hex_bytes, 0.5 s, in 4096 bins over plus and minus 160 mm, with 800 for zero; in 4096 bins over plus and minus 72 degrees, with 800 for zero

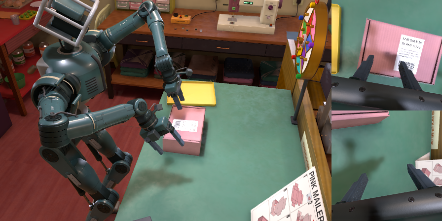R 14 834 883, 58 81 -11, 79 -59 -16, 90. L 63 840 1179, 34 94 -6, -20 1 -98, 58. Base. Camera 1848, 0 60 80, 100 1 0

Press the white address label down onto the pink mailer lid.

8008008008008008002F383727174F8017FA8032E0800800800
